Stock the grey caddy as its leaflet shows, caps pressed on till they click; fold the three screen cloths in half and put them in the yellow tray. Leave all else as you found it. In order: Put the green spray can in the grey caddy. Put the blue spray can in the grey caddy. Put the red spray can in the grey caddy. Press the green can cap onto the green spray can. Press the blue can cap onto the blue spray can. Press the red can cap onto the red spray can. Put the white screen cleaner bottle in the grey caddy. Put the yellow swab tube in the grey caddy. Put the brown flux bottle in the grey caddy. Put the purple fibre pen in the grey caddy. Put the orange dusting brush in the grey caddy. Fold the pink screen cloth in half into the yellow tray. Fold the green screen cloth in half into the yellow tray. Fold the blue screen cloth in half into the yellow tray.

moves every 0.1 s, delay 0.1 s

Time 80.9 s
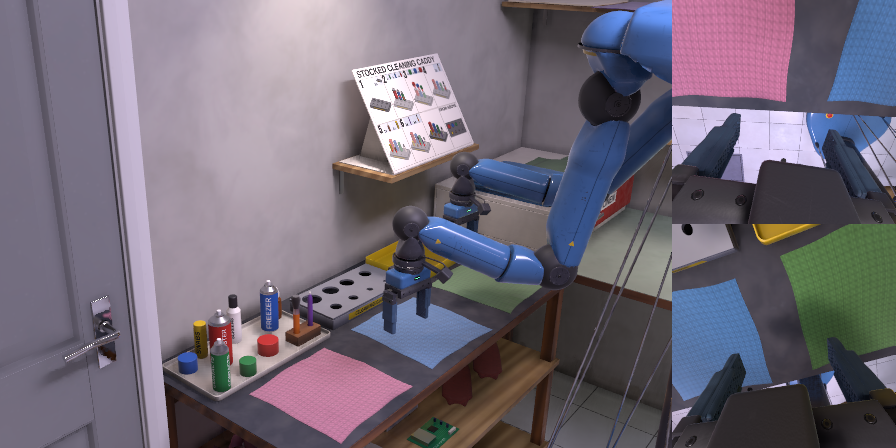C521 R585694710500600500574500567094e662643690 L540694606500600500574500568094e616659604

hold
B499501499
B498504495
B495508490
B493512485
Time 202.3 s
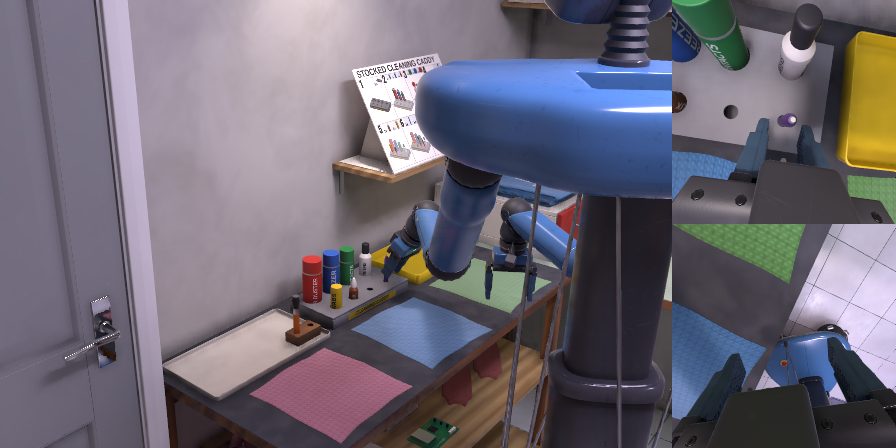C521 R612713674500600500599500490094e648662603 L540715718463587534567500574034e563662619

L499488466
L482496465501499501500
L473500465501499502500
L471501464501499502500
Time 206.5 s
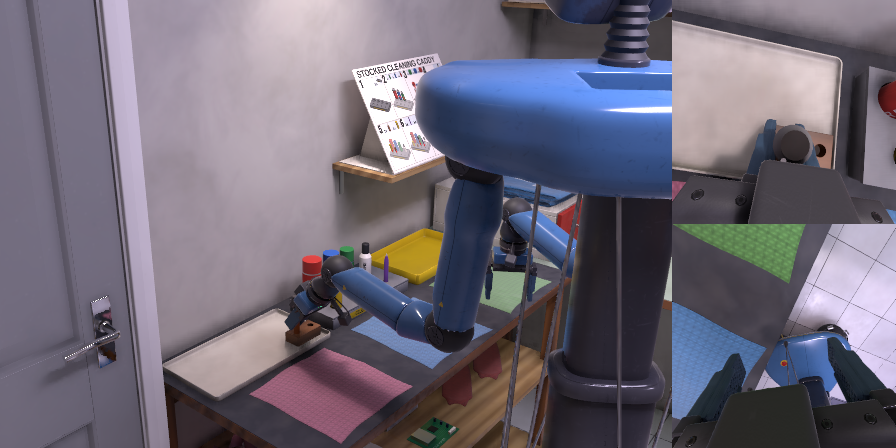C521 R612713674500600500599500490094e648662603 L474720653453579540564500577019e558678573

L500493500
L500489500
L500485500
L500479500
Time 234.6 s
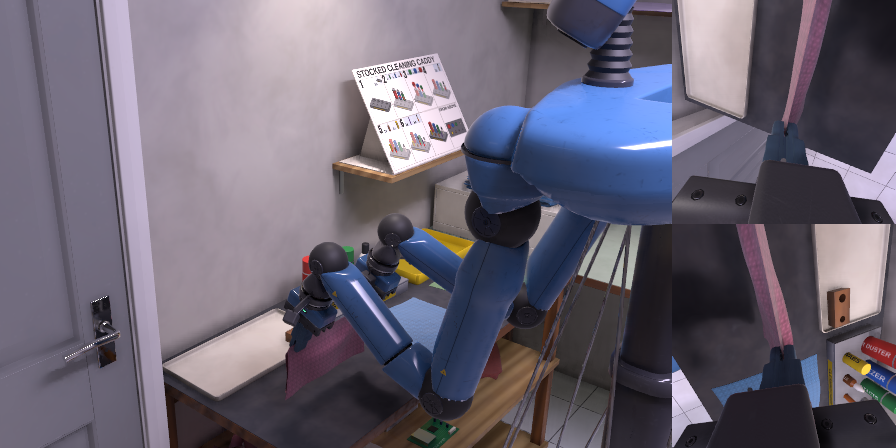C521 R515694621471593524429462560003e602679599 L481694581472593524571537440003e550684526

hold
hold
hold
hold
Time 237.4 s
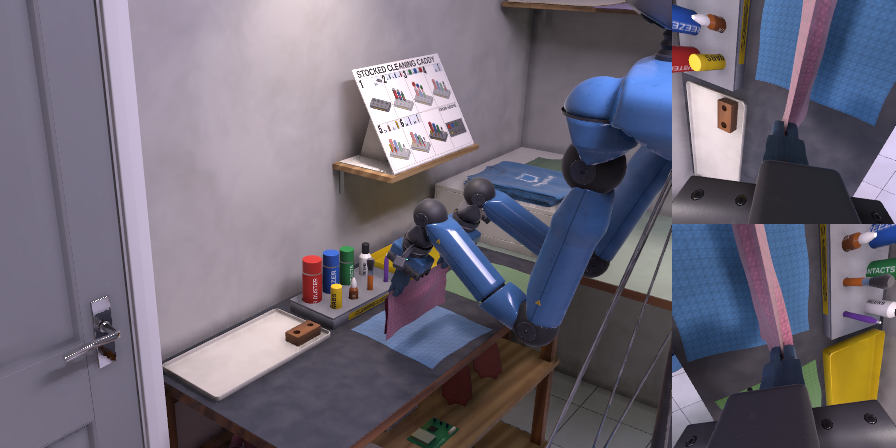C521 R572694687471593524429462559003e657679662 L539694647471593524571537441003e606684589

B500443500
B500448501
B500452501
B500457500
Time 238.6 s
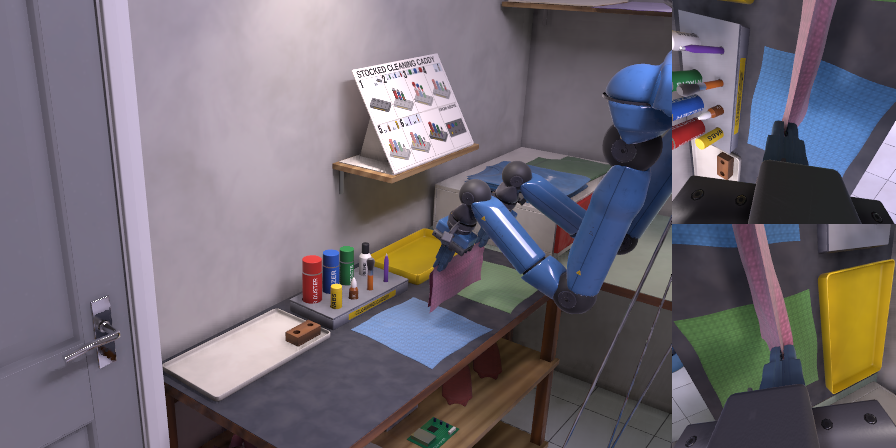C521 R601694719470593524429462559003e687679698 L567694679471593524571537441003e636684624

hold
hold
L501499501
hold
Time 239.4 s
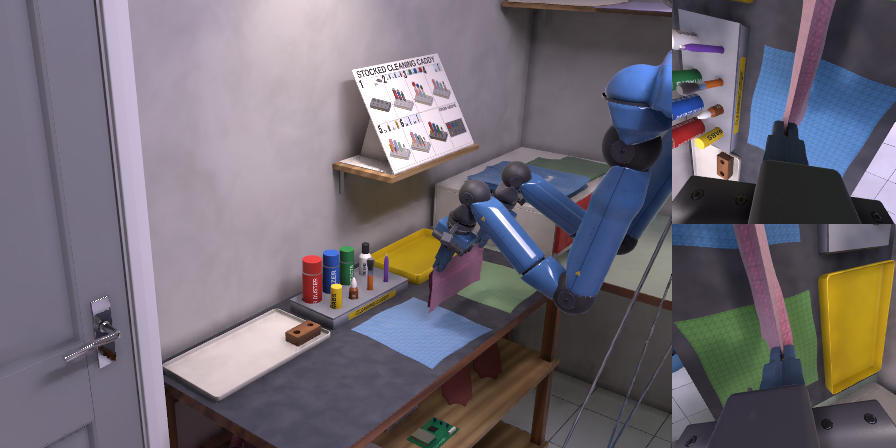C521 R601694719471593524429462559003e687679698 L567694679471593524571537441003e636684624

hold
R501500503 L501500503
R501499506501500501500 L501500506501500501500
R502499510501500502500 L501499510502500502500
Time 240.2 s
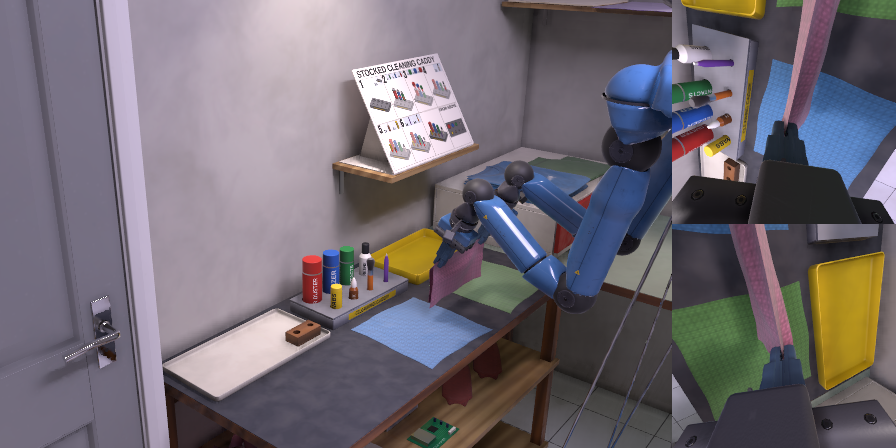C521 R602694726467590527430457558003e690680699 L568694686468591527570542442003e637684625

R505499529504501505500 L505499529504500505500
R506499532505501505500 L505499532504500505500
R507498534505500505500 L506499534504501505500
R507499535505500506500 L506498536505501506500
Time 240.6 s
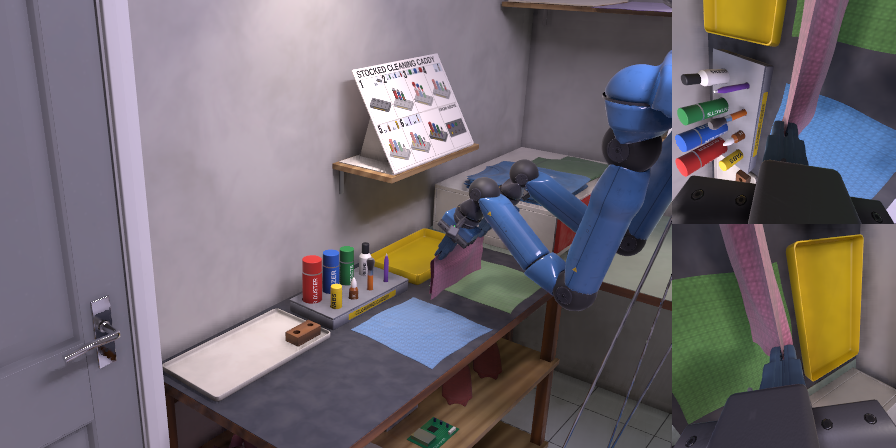C521 R604694739461586532434449555003e694681701 L571694700462586532566550445003e638684628

R506499536505501506500 L507499535505500506500
R506498535505501506500 L506499535505500506500
R507498535505500506500 L506498535505500506500
R507498535505500506500 L506498535505500506500
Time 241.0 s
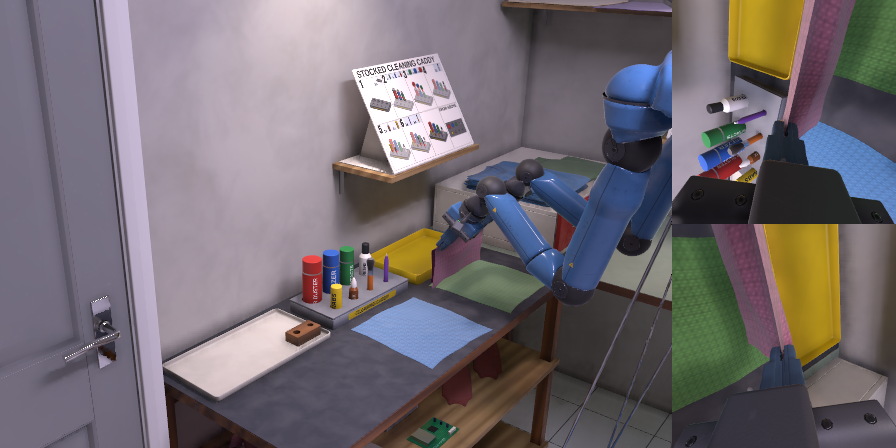C521 R607693755454580538439440552003e699683704 L573693715454580538561560448003e638683632

R505499535505501506500 L505498535505500506500
R502499536506501506500 L502498536506501506500
R498499535506500506500 L498499535506501506500
R492499534506500506500 L491500534505500507500
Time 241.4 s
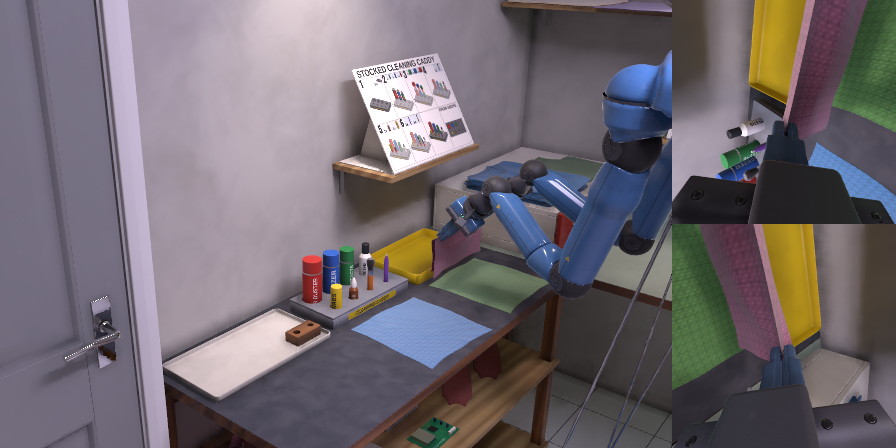C521 R609693771447572544445431547003e702683706 L575693731448573545555569453003e638681638

R486500533506501507500 L486500533505500507500
R481500530505501507500 L480500530506500506500
R477500527505500506500 L476500527506500506500
R474499524505500506500 L474501524505500506500
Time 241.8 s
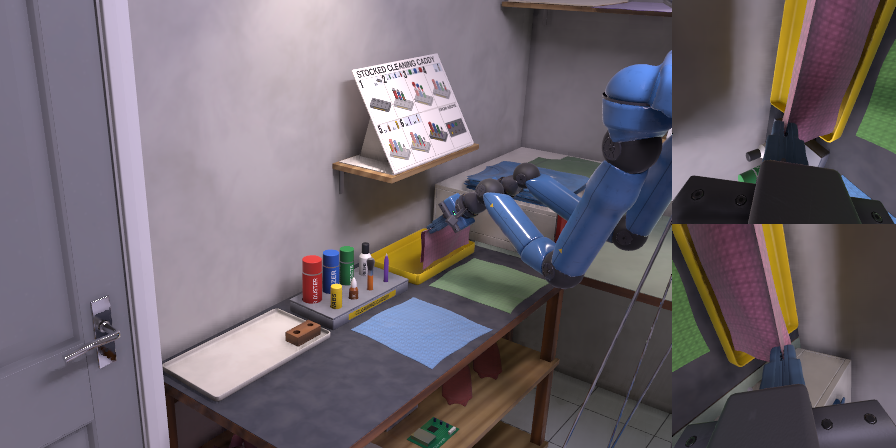C521 R602693785441563550452423541003e699682710 L568693745441564550549577459003e636678645

R473500522505500506500 L472501522504500505500
R472501522504500505500 L472501522504500505500
R472501522503500504500 L472501522504500505500
R473501522503500503500 L472502522503500504500
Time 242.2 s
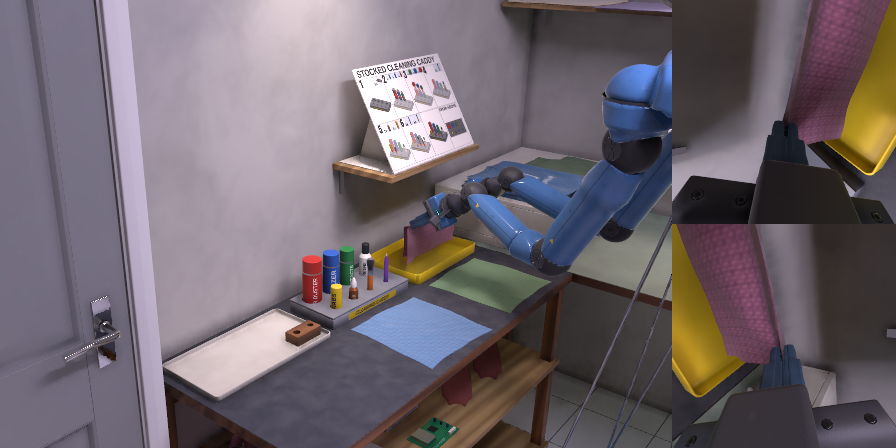C521 R590694795436555553458417536003e692678716 L557694756437556554542583464003e631674653

R473502521503500503500 L472502521502500502500
R475502519 L475502519502500502500
R477502517501500502500 L477502517
R480501515 L480502515501500501500
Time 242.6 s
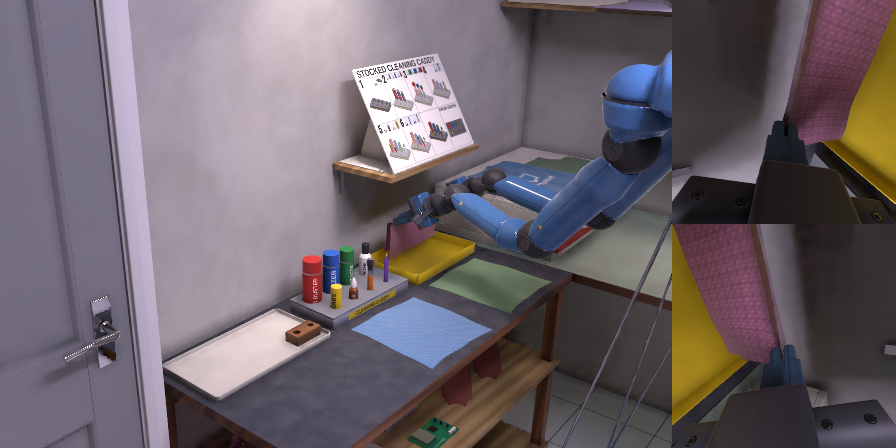C521 R579695805434551555461414533003e683672724 L546695765435552556539586466003e624666662

R484501513 L483501513
R487500510 L486502510
R489500507501500501500 L489501508
R492500505 L492500505
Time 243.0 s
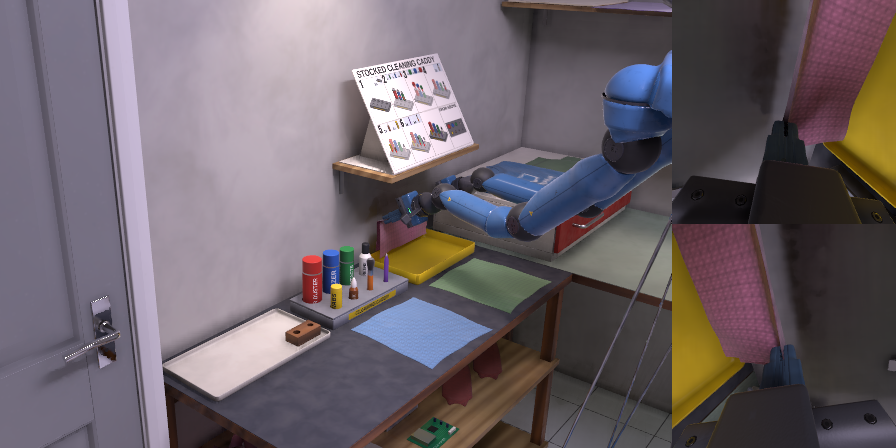C521 R572696811434550555462414533003e676665729 L539696771435551556539586467003e618658669

R496500503 L495499503501500501500
R498499502
hold
hold
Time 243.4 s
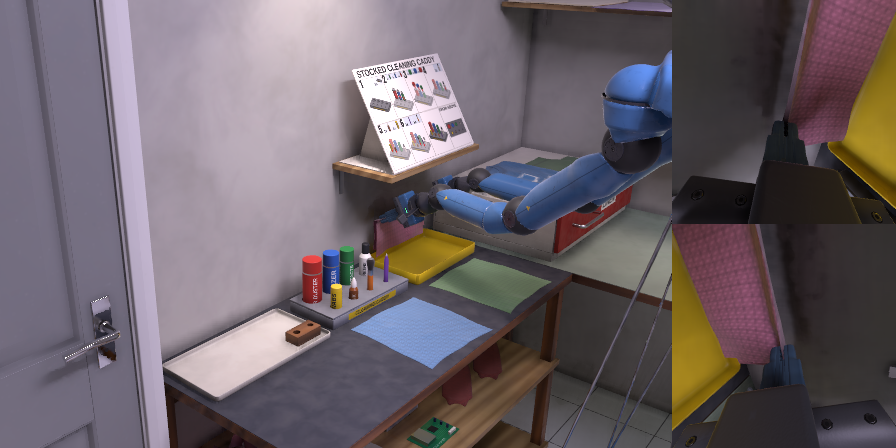C521 R570696812433550556462413532003e673663731 L537696772434550557538587468003e616655671

hold
hold
hold
hold
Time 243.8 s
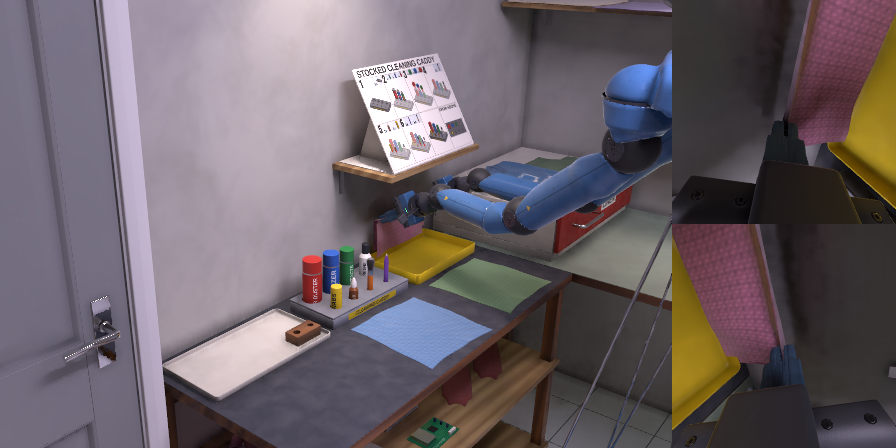C521 R570696812433550556462413532003e673662731 L537696772434550557538587468003e616655671

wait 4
R501501499 L500501499499499499500
R502502499499501499500 L501503499
R503505499498501498500 L502505499499500499500
R503507498498500498500 L504508498498500498500
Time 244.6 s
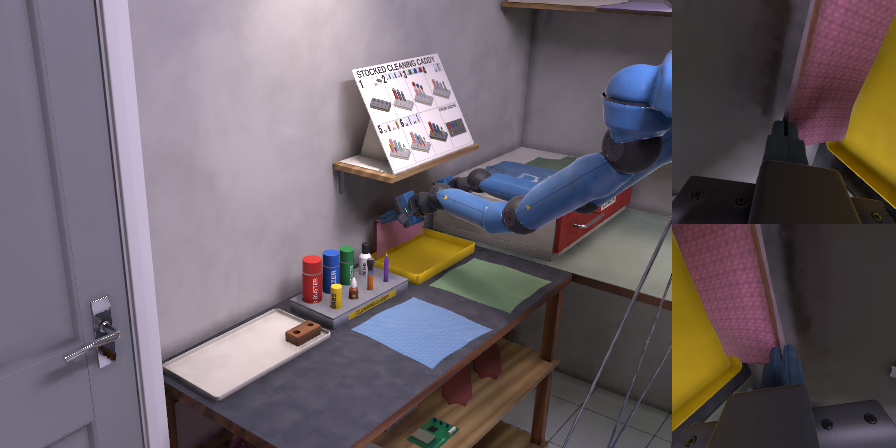C521 R571697812434550556462414533003e673663731 L537696772434551556539586467003e616655672

R504509498498500497500 L505510497497500497500
R506511497497501496500 L506511497497500496500
R508512495496501495500 L507512496496500495500
R508511494496500495500 L508511494496500495500
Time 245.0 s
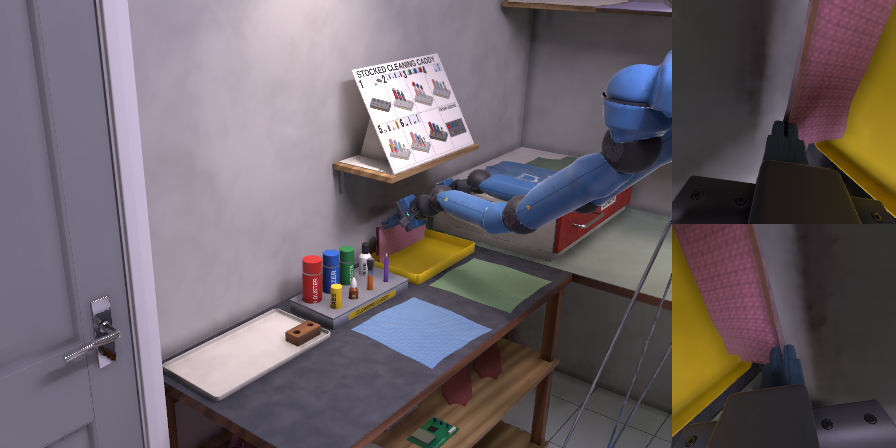C521 R572701811437556554458417537003e673663731 L539701771437556554543583464003e616654672

R509509493496500495500 L508509493496500495500
R510508493496500495500 L509508492496500495500
R510507492496500495500 L510507492496500495500
R510507492496500495500 L510507492495500495500
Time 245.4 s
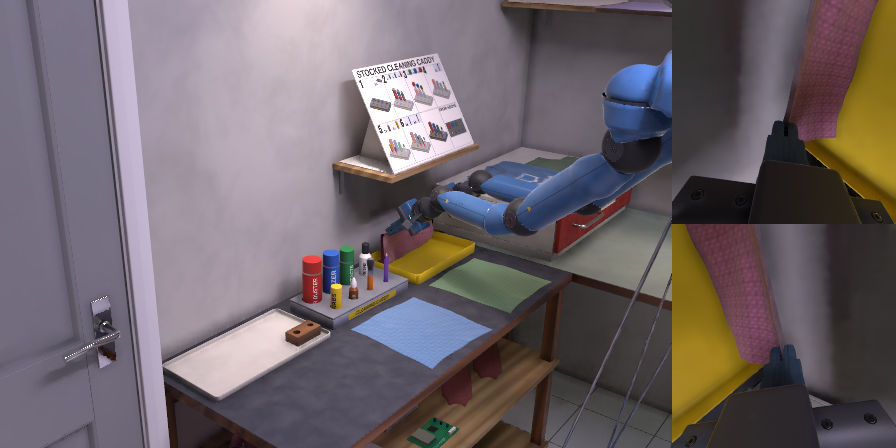C521 R576705808441563550452423541003e674664730 L542705768441564550549577459003e617656671

R510508491496500495500 L510508491495500495500
R510509491495500495500 L510509491496500495500
R510509491495500495500 L511510491496500495500
R511510491496500494500 L511510491496500495500
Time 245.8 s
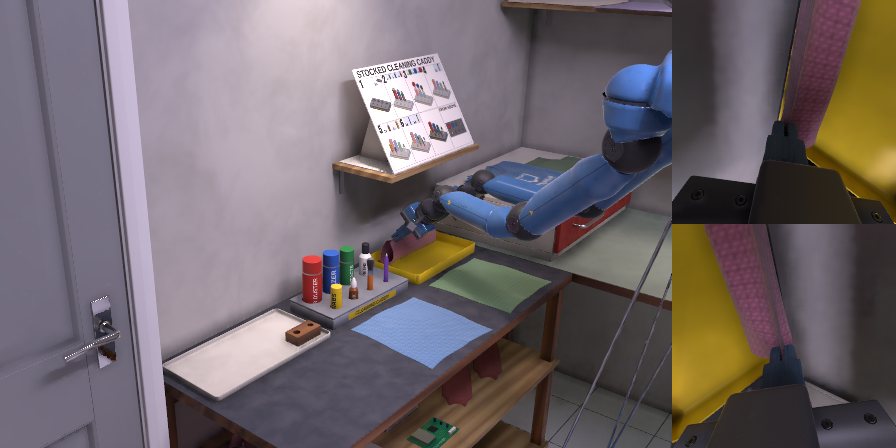C521 R581709804446571546446429546003e676666729 L547709765447571545554570454003e618658669

R511512491496500494500 L511512491496500495500
R511514491496500495500 L511513491495500495500
R511515491496500495500 L511514491495500495500
R510515492496500495500 L510515492496500495500
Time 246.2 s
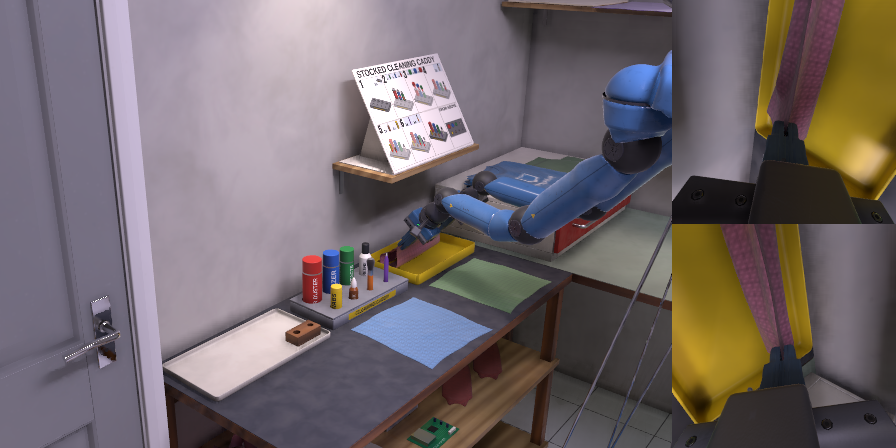C521 R585714800452578541441437551003e677667728 L552714761452578540559563449003e619660668

R509515492496500495500 L510516492497500495500
R509516492496500496500 L509516492497500496500
R509515492496500496500 L508515492496500496500
R508514494497500497500 L508514493497500496500
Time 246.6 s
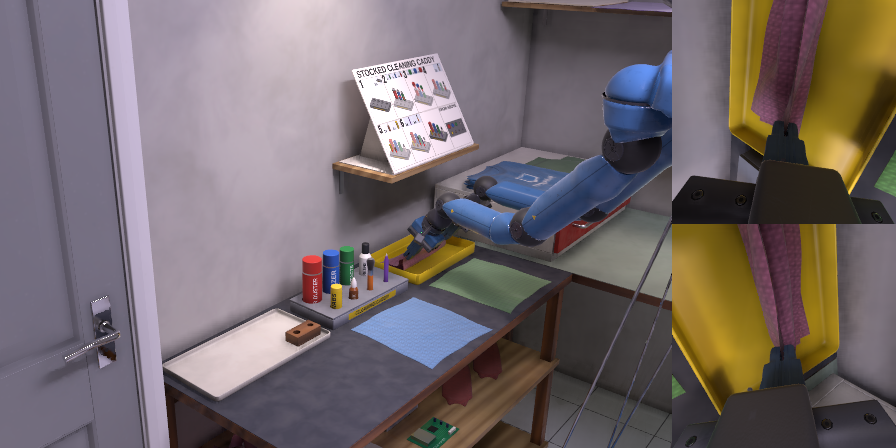C521 R590721796458583536437444554003e678668727 L556721757458583536563556446003e620661667

R506512495498500497500 L506512495498500497500
R505509496498500498500 L505509496498500498500
R504506497 L503505497
R503504498499500499500 L503504498499500499500
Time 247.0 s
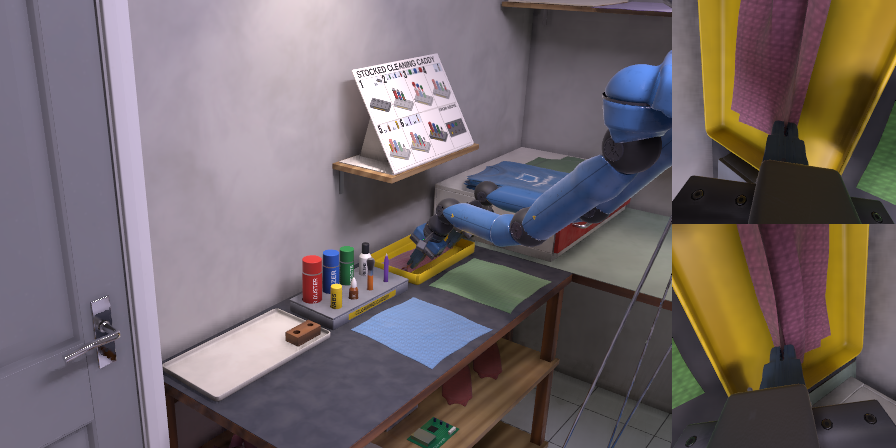C521 R592727794461586533435449556003e679668727 L559727755462586533566550444003e620661667

hold
R500500499
hold
hold
R503500498500500500521 L502500497500500500521
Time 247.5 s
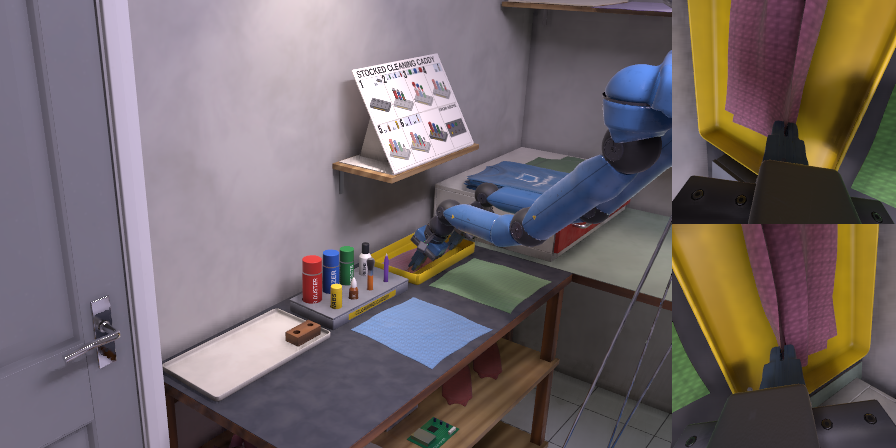C521 R593728793462587532434450556003e679668726 L559728754462587532566549444003e620661667

R505501496 L505501496
R504500497 L504501497
hold
L500500499
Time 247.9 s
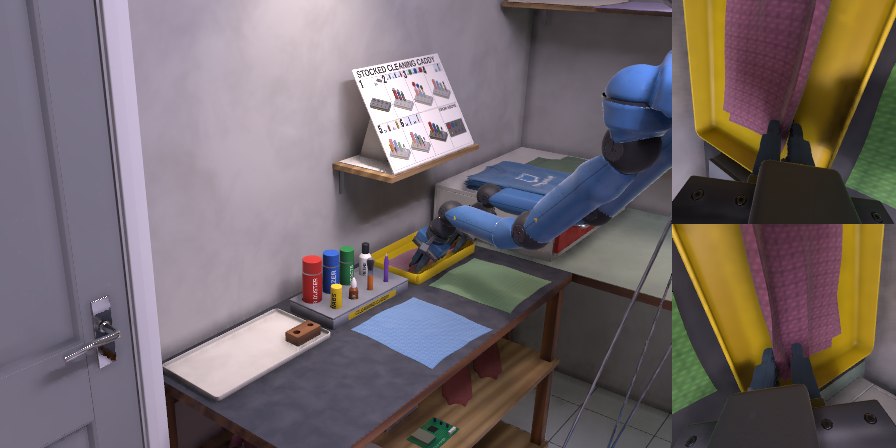C521 R594728792462587532434450556024e680670725 L561728753462587532566549444020e621662666

hold
R500500500
hold
hold
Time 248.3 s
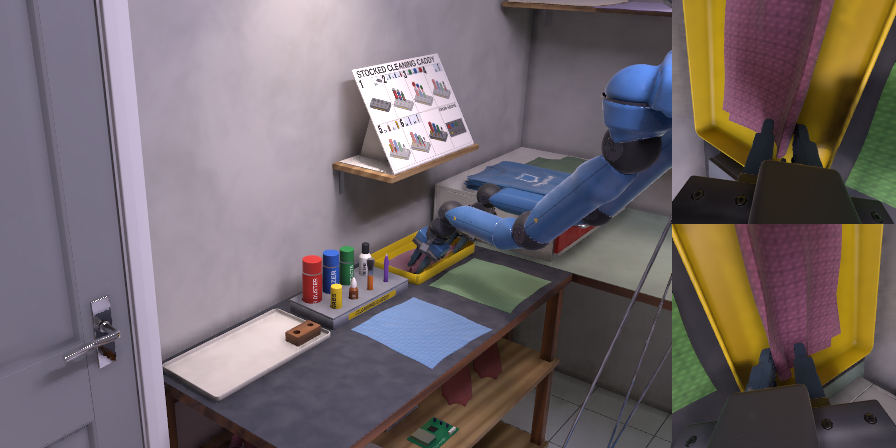C521 R594728792462587532434450556024e680670725 L561728753462587532566549444024e621663666

hold
R500500500500500500490 L500500500500500500490
R500501499500500500484 L500500500500500500484
R500502499 L501501500
R501502499500500500476 L501502499500500500481
R501502500 L501503499
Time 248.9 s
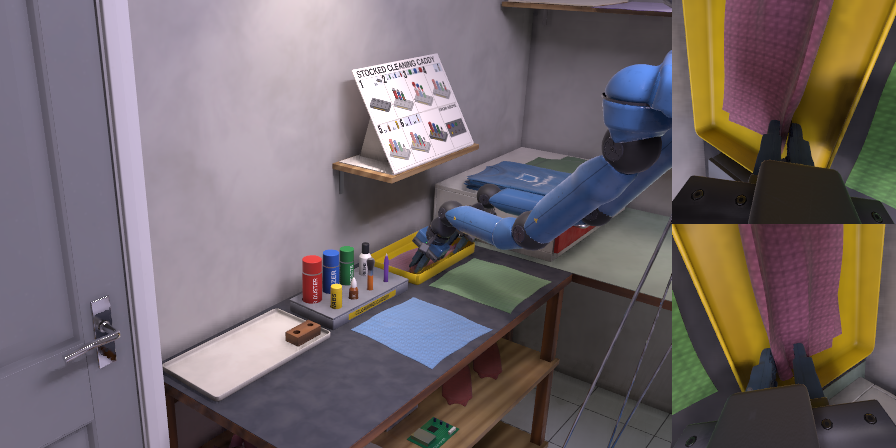C521 R594729792462587532434450556016e680670725 L561728753462587532566549444005e621662666

R501502500
L501501500
R501502499 L501502500
hold
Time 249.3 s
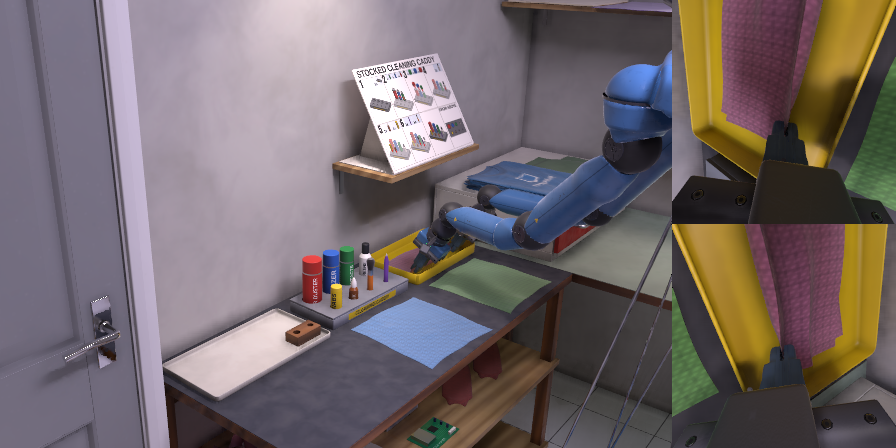C521 R595729792462586533434450556003e680670725 L561729753462587532566549444003e621663666

R501502500 L500501499500500500500
hold
hold
hold
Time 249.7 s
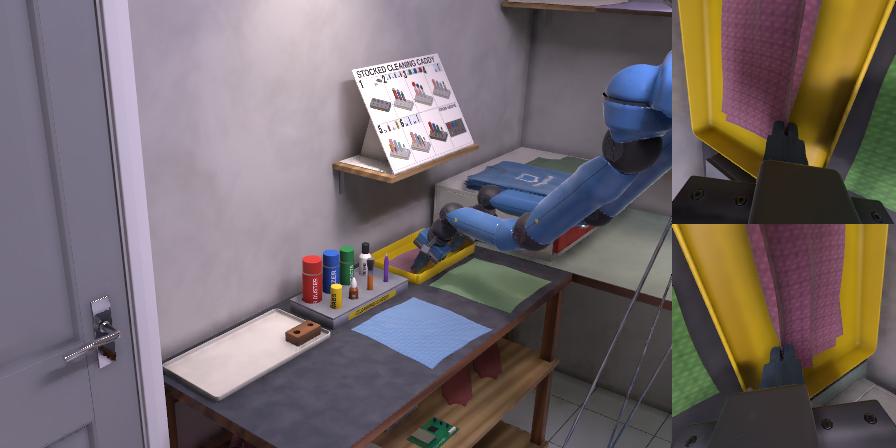C521 R595729792462586533434450556003e681670725 L561729753462587532566550444003e622663665

L500501500500500500500
R501501499500500500500 L501500499
R502499498501500501500 L501499499501500501500
R502498498 L501498499
R502498498501500501500 L502497499501500501500
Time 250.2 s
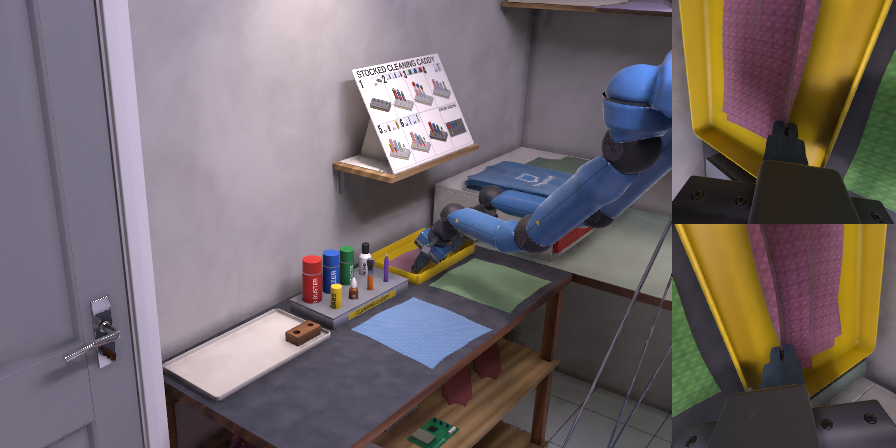C521 R595729792461586533435448556003e682671724 L561729752461586533565551444003e622664664

R502497498501500501500 L502496498501500502500
R502496498501500502500 L502496498502500502500
R503496499502500502500 L502496498
R503496499 L502496498501500502500
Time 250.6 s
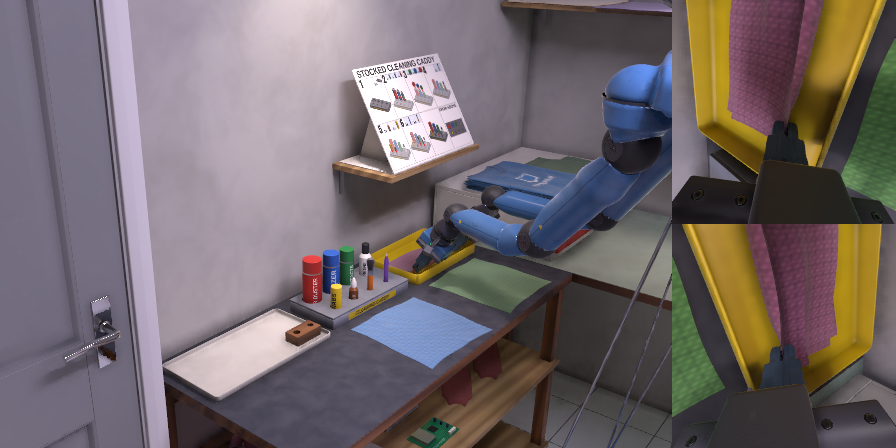C521 R596728791459584535436446555003e683672723 L562728752459584535564554445003e624666662

R502496498501500502500 L502496498501500502500
R502496498501501502500 L502496498502500502500
R502497499502501501500 L502497499
R501497499501500501500 L502498499
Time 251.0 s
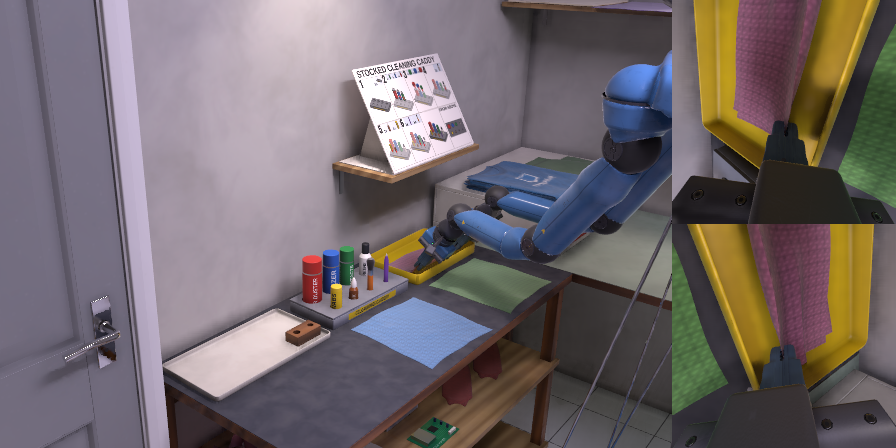C521 R597726790457583537438444554003e686674721 L563726751457583537563556446003e626669660

L501498499501499501500
hold
R501500500501500500500
hold
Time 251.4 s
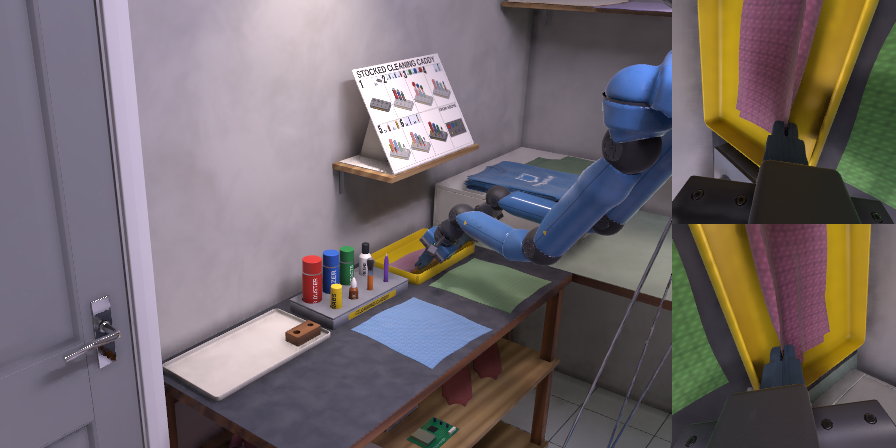C521 R597726790457582537438443554003e686675720 L563726751456582537563557447003e627670659

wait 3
R500499500
hold
R500499500
hold
hold
R500499501500500500515 L500499500500500500515
L499499501
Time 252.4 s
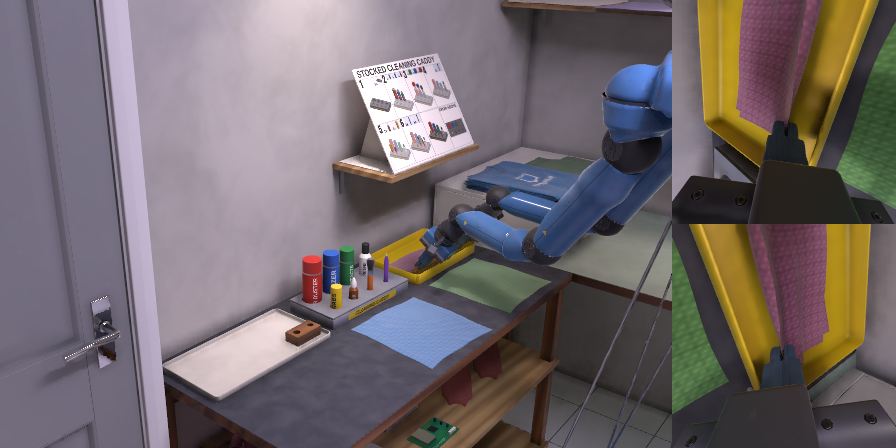C521 R597725790457582538438443553003e687675720 L564726751456582537563557447003e627670659

hold
L500500500
hold
hold
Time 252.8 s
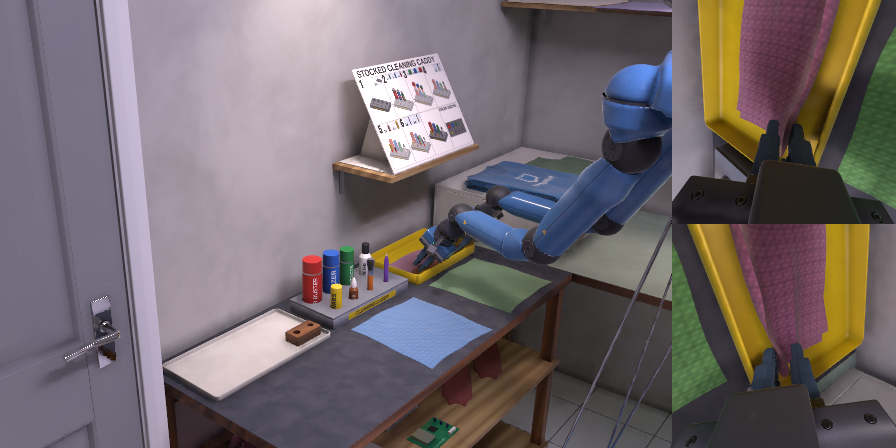C521 R597725790457582537438443554018e686675720 L563726751456582537563557447018e626669659

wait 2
R501498499 L501497499
R502495498 L503494498
R505490496499500500500 L505491496499500499500
R507487494499500499505 L507488494499500499505
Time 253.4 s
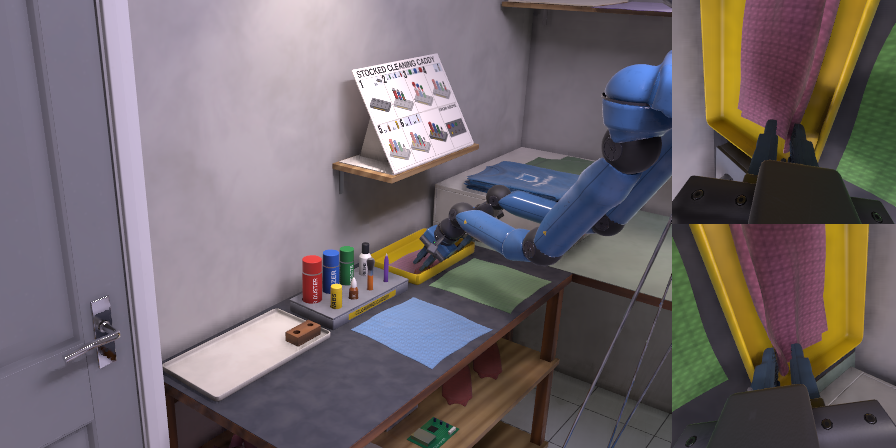C521 R598724790457582538438443554018e687675720 L564724750456582537563557447018e627670658

R509483492499500498500 L510483492499500499500
R512481489498500498511 L512480489498500498511
R516482485496500496500 L515482485496500495500
R518486481494500493512 L518486482494500493518
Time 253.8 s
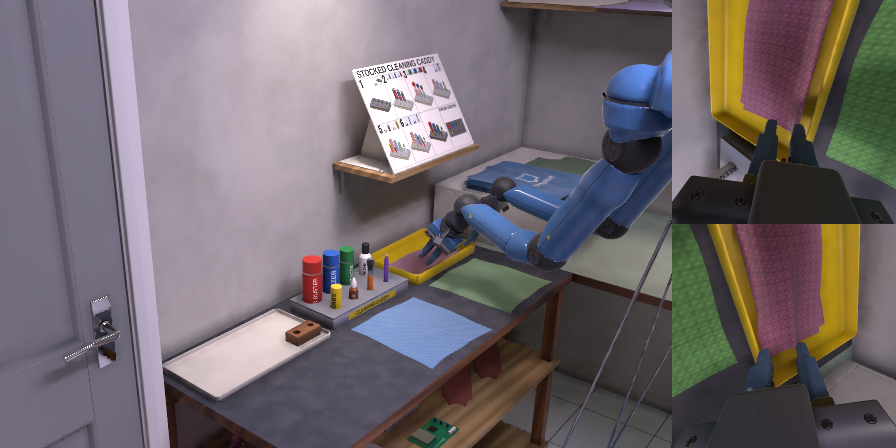C521 R602717786459584536437445555029e690677718 L568718747458584535564555446023e629672655

R518492480493500491500 L519492481492500491500
R518497481492500490511 L518497481492500491511
R518500481492500491500 L517500481492500491500
R517500481492500491507 L518501480492500490506
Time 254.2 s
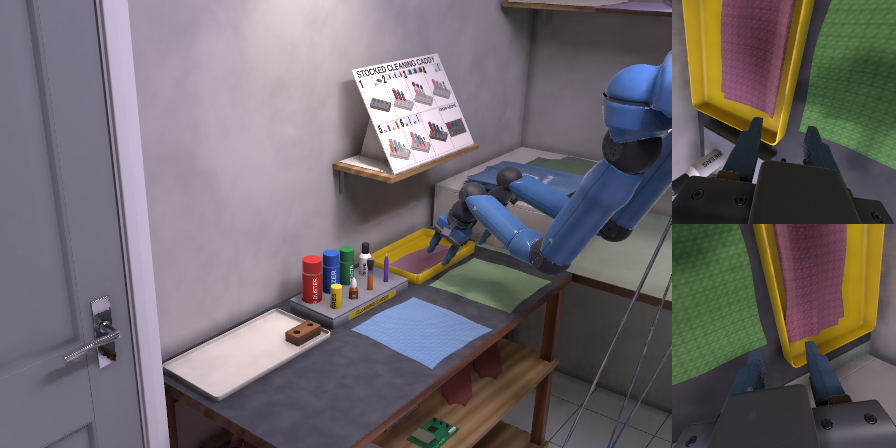C521 R610713778469591527431459560052e691678716 L576713739469591527570541441052e630674653

R519502480492500490500 L519502480492500490500
R520504480492500490500 L520504480492500491500
R522507479492500491500 L522507479492500491500
R522509479492500491500 L523509479492500490500
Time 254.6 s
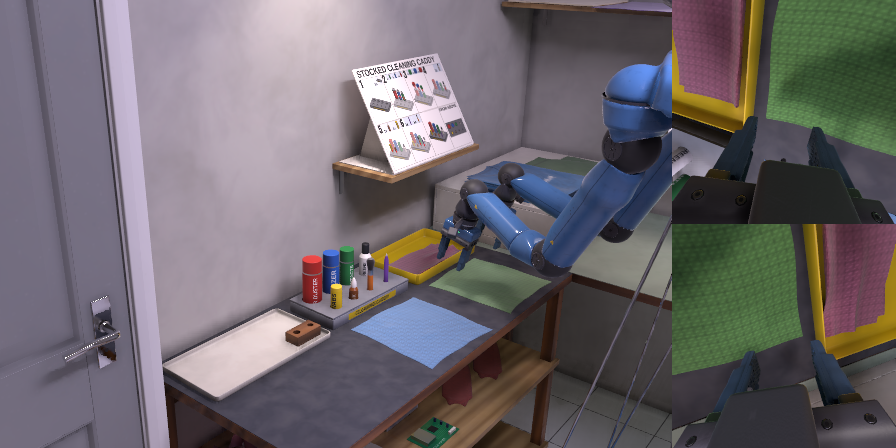C521 R618714769482597516427476563059e691678715 L584714730482597515574524437058e631675652

R521509481492500492500 L522508480493500491500
R519508484493500493504 L520508482494500493505
R517507486495500494500 L516508485495500494500
R513506489496500495500 L512505489496500495500
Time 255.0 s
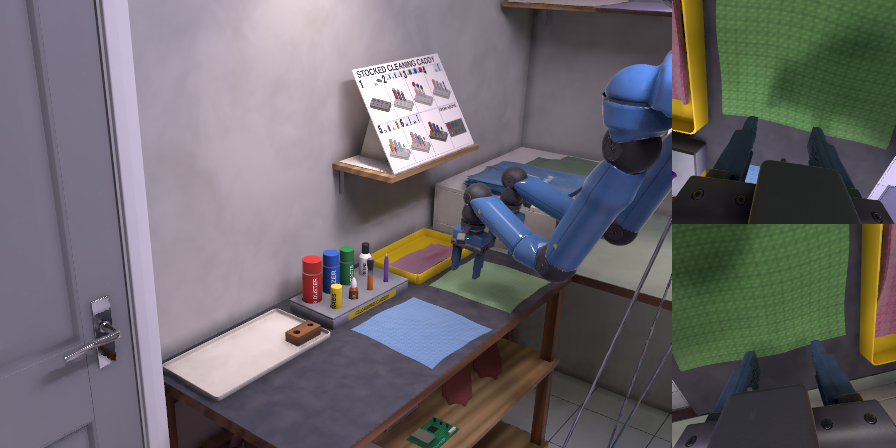C521 R627718761494600505425492565059e694679714 L594718721494600505576508435058e633677649

R509504492497500496500 L509503492497500496500
R506502495498500497504 L506502495498500498505
R503501497499500499497 L503501497499500499497
hold
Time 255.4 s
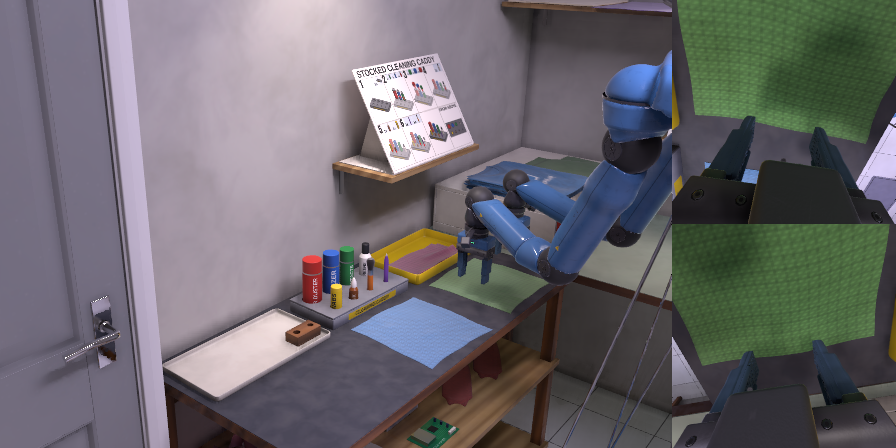C521 R632720757500600500424500566063e695680713 L598720717500600500576500435063e634677647

L500500500
hold
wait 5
L500500501
hold
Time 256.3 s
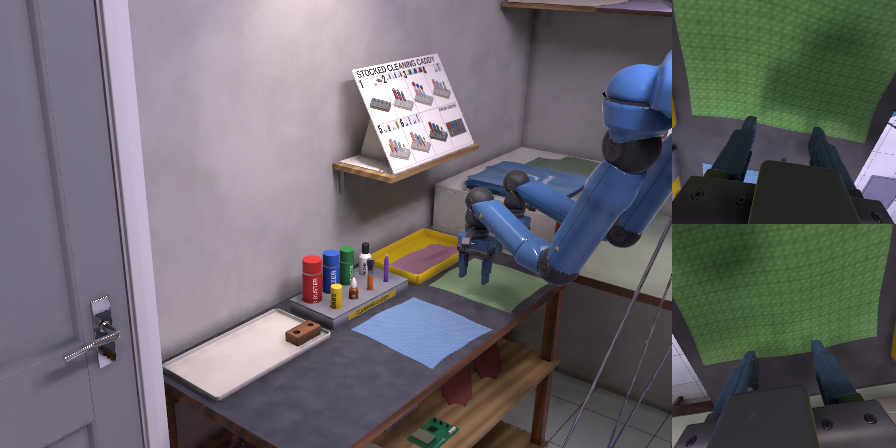C521 R632720757500600500424500566060e695680712 L598720717500600500576500435060e634677647

hold
hold
R500502500 L501502500
R500505501 L501505500
R501510501500499500500 L501510500
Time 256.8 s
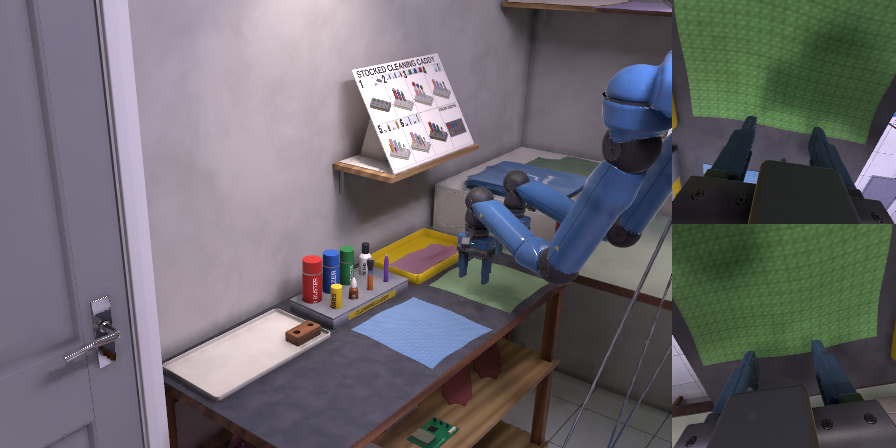C521 R632720757500600500424500566060e695680712 L598721717500600500576500435060e634677647

R502514501 L501514501
R501516501 L501516501500499500500
R501517501 L501517501
R501515501 L501515501
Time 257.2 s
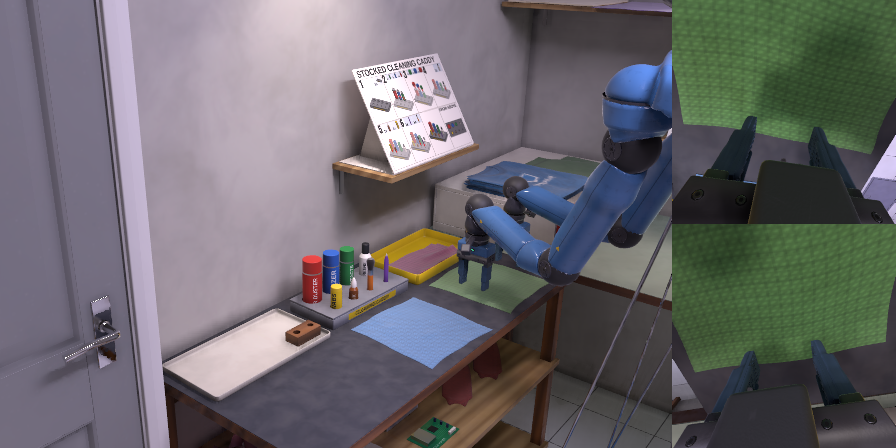C521 R632726757500600500424500565060e696681712 L599726718500600500577500436060e634677647

R501511500 L500511500
R500508500 L500508500
R500506500 L500505500
R500504500 L500504500
